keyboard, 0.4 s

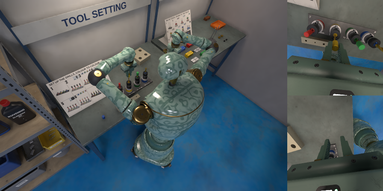R 297 823 953, 1 100 0, 66 0 -75, 30. L -56 848 758, -1 100 0, 78 1 63, 17. Base. Camera 1069, 6 83 56, 100 -7 0

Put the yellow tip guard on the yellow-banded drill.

L> f2 x16
